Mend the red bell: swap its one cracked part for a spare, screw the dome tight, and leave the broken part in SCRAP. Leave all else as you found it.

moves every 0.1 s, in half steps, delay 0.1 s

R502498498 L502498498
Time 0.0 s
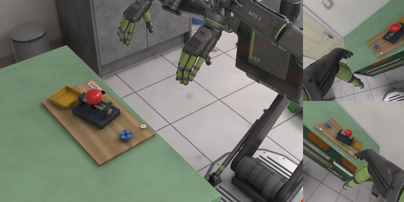C539 R486708603500600500423500436096t515488623i521606624m504606625r487607622l472604602e523710671 L529684513500600500577500564096t515512623i521394624m504394625r487393622l472396602e602649475

R502492498 L502494498
R502480498e500484500 L502482498e498482502
R502464500e502470500 L502464500e498464502
R502452498e500456500 L502452500e498454502
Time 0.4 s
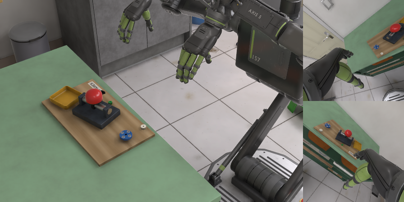C539 R486705603501600500423500436096t515488623i521606624m504606625r487607622l472604602e522708671 L529681513500600500577500564096t515512623i521394624m504394625r487393622l472396602e602648475

R502446498e498450500 L502446498e499454504
R502448498e498454500 L502450498e499456504
R502456500e500460500 L504456499e500460502
R502460500e502464500 L502460500e498462502
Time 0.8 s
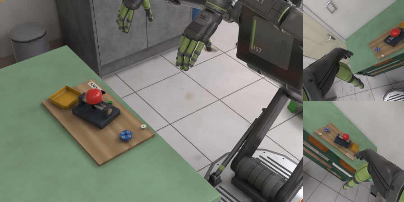C539 R486694603500600500423500436096t515488623i521606624m504606625r487607622l472604602e522698671 L529670513500600500577500564096t515512623i521394624m504394625r487393622l472396602e602638476

R502460500e502464500 L502460500e498460502
R502462498e502466500 L502464498e498460500
R502470498e504472501 L504472499e498464498
L504486499e498480498
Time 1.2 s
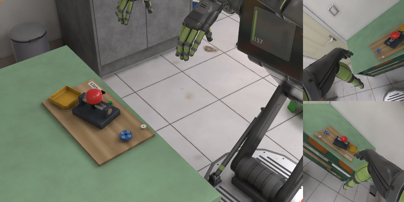C539 R486686603500600500423500436096t515488623i521606624m504606625r487607622l472604602e522689671 L529662513500600500577500564096t515512623i521394624m504394625r487393622l472396602e602629476

hold
hold
hold
hold
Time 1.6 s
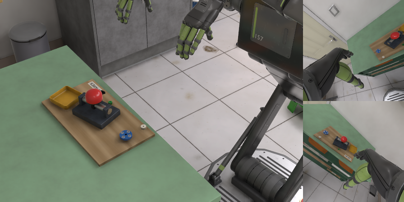C539 R486686603501600500423501436096t515488623i521606624m504606625r487607622l472604602e523688671 L529662513500600500577500564096t515512623i521394624m504394625r487393622l472396602e602627475

B501500500
B508496500
R502496498 B521490500
B535483500
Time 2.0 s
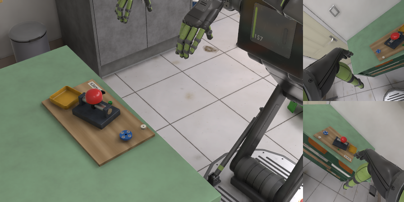C539 R485685603500600500423500436096t515488623i521606624m504606625r487607622l472604602e522688671 L528661513500600500577500564096t515512623i521394624m504394625r487393622l472396602e601627475

B545479500
B546478500
B541481500
L512494502 B529486500
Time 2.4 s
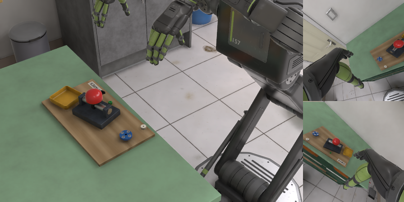C539 R463686597501600500423501436096t515488623i521606624m504606625r487607622l472604602e503687666 L505663507501600500577499564096t515512623i521394624m504394625r487393622l472396602e582627470

B513494500
hold
hold
hold
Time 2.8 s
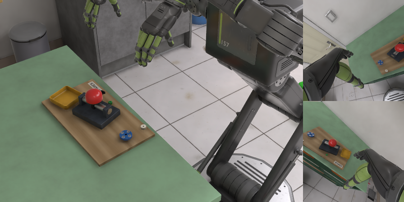C539 R459685596500600500423500436096t515488623i521606624m504606625r487607622l472604602e495688664 L502661506500600500577500564096t515512623i521394624m504394625r487393622l472396602e575626468

hold
hold
hold
hold
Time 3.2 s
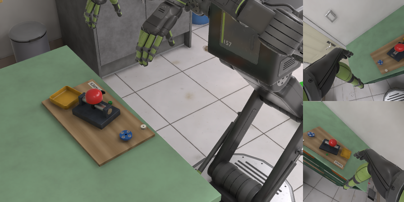C539 R458686596501600500423501436096t515488623i521606624m504606625r487607622l472604602e495688664 L501662506501600500577499564096t515512623i521394624m504394625r487393622l472396602e575627468

hold
hold
hold
hold
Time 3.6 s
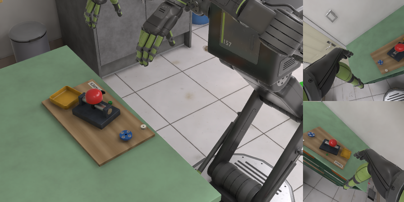C539 R459685596500600500423500436096t515488623i521606624m504606625r487607622l472604602e495687664 L501662506500600500577500564096t515512623i521394624m504394625r487393622l472396602e575627468

Ri501500500m501500500r500484501l500495502
Ri502500500r500456492l502471507
Rm502500500r502438465l506442491
Ri502500500r503452448l507441463
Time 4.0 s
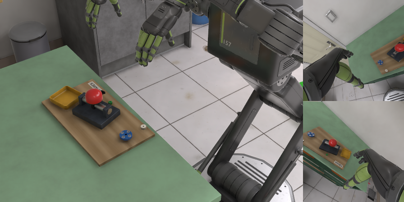C539 R458685596501600500423500436096t515488623i522605624m505606625r487575619l473586608e495687664 L501662506500600500577500564096t515512623i521394624m504394625r487393622l472396602e575627468

Rr502478457l505467455
Rl501493466
Rr500500495l500500489
R502500498t500503501i500496501m500496500r500501496l500500495
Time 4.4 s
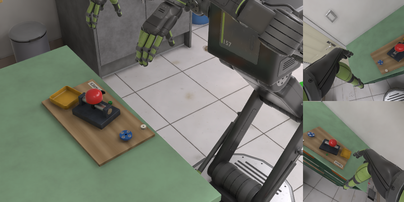C539 R459685596501600500423500436096t515488623i524605624m506606625r490539570l478539563e495687664 L501662506500600500577500564096t515512623i521394624m504394625r487393622l472396602e575627468

R499512496t500512501i500485501m500488500 L514498490
R495530493m500488500 L528498478
R491556482500502502500t500513500i500489500m500488500 L551498462
R485578469500504502500t500503500i500501500m500498500 L574498446
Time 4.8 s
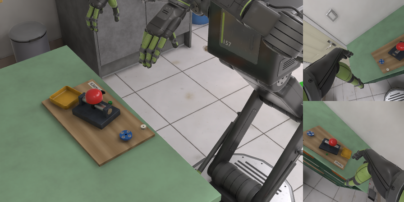C539 R457690595500600500423500436079t515499624i524591626m506595625r490540566l478539560e496689664 L505662503500600500577500564096t515512623i521394624m504394625r487393622l472396602e577627466

R480584452500512500500t500518500i499492500m500490499r500500498l501501498 L586498436
R478576437500520500500t500505500i500499500m500499500r500500499l501500500 L589498430e592518451
R481558434500532502500t501519499i499491500m500492499r500500498l501500499 L584498435
R485536436500542502500t500495500i500502500m500500501r500500501l500500501 L577498442
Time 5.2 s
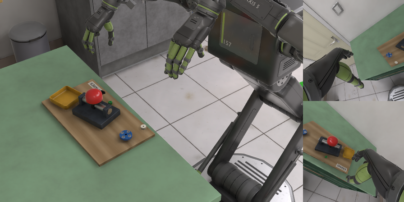C539 R453708584501600500417501445062t515511625i523587626m506588625r490540565l479539559e496690664 L523662489500600500577500564096t515512623i521394624m504394625r487393622l472396602e594631455

R486522441500550502500e448328461 L572500446
R488512443500558502500e443326421 L574500446
R492508438500564502500m500501500e439356384 L572498447
R494500438498574502500e445384361 L558498455
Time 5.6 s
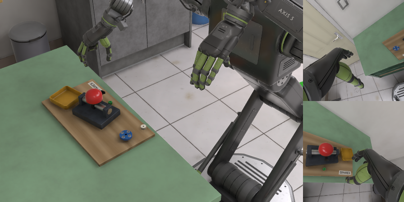C539 R450713572501600501402501480066t515507625i523588626m506587626r490540566l479539559e486658655 L538662477500600500577500564096t515512623i521394624m504394625r487393622l472396602e612637448

R496496442498584502500e457410350 L540498468500500500500
R495494448498588502500e469436351 L521498485
R497494457498588502500e481460365
R498494463498592502500e487480378
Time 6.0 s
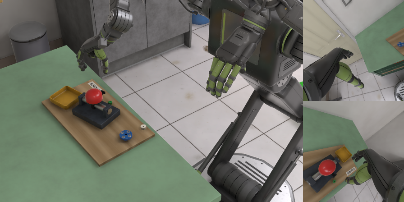C539 R449713560500600500408500540067t515507625i523588626m506588626r490540566l479539559e476638625 L545662471500600500577500564096t515512623i521394624m504394625r487393622l472396602e622642446

R498494467498594500500e491496389
R499494469498592500500e494508404 L502498502
R501494472498592500500e487536425
R500496476498594500500e474570449
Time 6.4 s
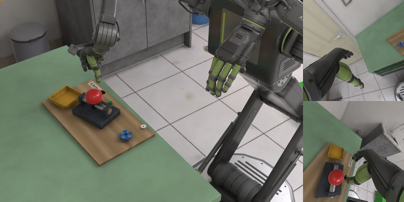C539 R448713552500600500456500590067t515507625i523588626m506588626r490540566l478539559e474636601 L545662472500600500577500564096t515512623i521394624m504394625r487393622l472396602e622642446

R500498488498568500500e478560474
R500498500500530500500e492526490
hold
hold
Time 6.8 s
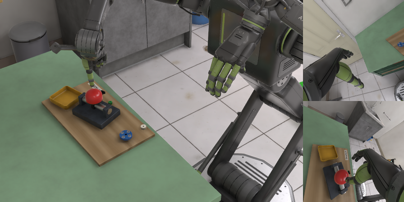C539 R448712550500600500494500600067t515507625i523588626m506588626r490540566l479539559e470646594 L545662472500600500577500564096t515512623i521394624m504394625r487393622l472396602e623642446

hold
hold
hold
R500498502
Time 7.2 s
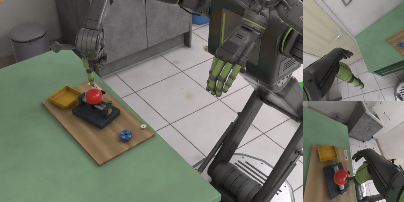C539 R448712550500600500494500600067t515507625i523588626m506588626r490540566l479539559e470646594 L545662472500600500577500564096t515512623i521394624m504394625r487393622l472396602e623642446

hold
hold
R507498517500508502500e502492511
R513500533500518502500e505480519
R518502548498538500500e508472524
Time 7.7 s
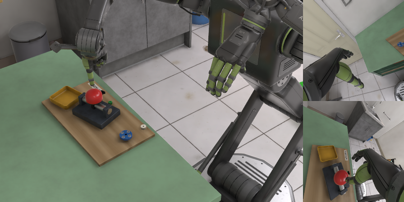C539 R448712551500600500496500600067t515507625i523588626m506588626r490540566l479539559e471645595 L545662471500600500577500564096t515512623i521394624m504394625r487393622l472396602e623642447

R521502556498560500500e509470528
R522504561498576500500e503486539
R523504557498582498500
R521504554498584498500
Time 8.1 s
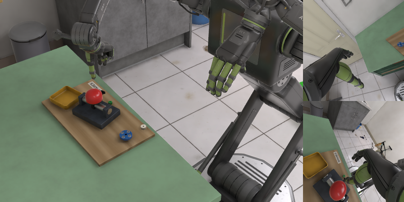C539 R452713562499600499535501594067t515507625i523588626m506588626r490540566l479539559e472640602 L545662472500600500577500564096t515512623i521394624m504394625r487393622l472396602e623642447

R518502550500584500500e507494556
R518502548500586500500
R519502544498588498500
R517502543498590498500
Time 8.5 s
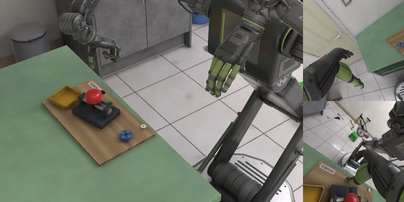C539 R456714573499600500584501554067t515507625i523588626m506588626r490540566l479539559e473640615 L545662472500600500577500564096t515512623i521394624m504394625r487393622l472396602e623642446

R515502541498590500500
R515502541500590500500
R516502539500590500500e538540610
R516500539500588500500e547566618
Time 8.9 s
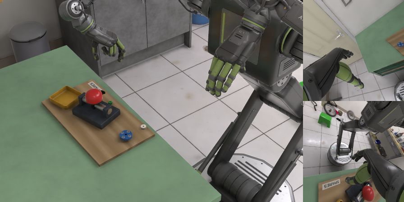C539 R459715582499600500599501490067t515507625i523588626m506588626r490540566l479539559e478643636 L545662472500600500577500564096t515512623i521394624m504394625r487393622l472396602e623642446

R516502537498586498500e555602617
R517502531498578498500e558642601
R514502523500568498500e550670565
R511500516500560498500e547660534
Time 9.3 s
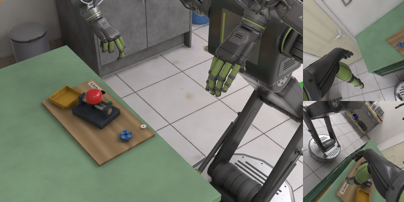C539 R462716589500600499574500433067t515507625i523588626m506588626r490540566l479539559e489665660 L545662472500600500577500564096t515512623i521394624m504394625r487393622l472396602e622642446

R509502518500552498500
R508500512502536500500
R505498507502518500500
hold
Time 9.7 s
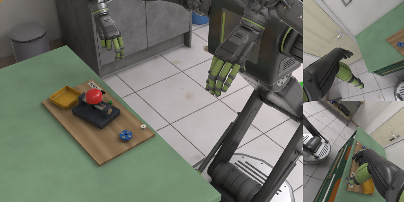C539 R464716593500600499544500410067t515507625i523588626m506588626r490540566l478539560e497691665 L545662472500600500577500564096t515512623i521394624m504394625r487393622l472396602e623642446

hold
R502498498500500500500
hold
hold
Re497518491
